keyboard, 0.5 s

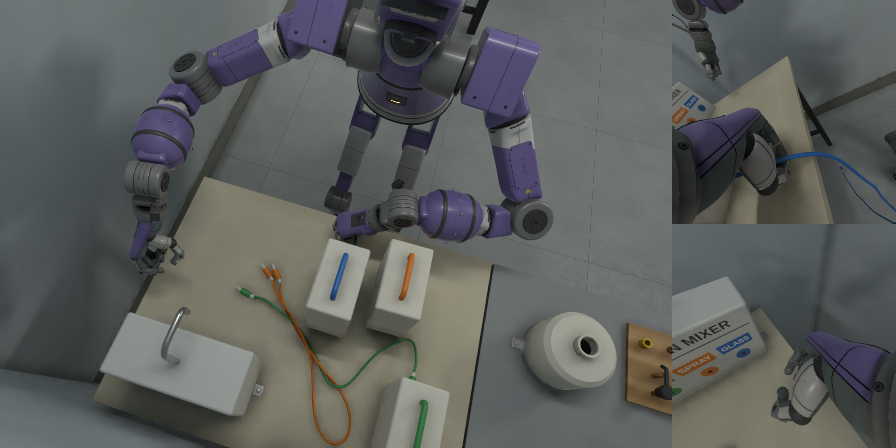R -322 959 311, 50 79 -36, -84 34 -42, 12, tips 17 28 106, 17 66 108, 6 44 74, -10 40 66. L 92 1056 446, 0 100 0, 100 0 -4, 0, tips 17 -41 107, 19 -51 108, 7 -43 72, -10 -40 64. Base. Camera 1840, 5 91 41, 100 -5 0

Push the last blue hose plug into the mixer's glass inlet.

L> a3 r14 w3 i1 q1 index 1 1 0 middle 0 0 -5 ring 0 0 -5
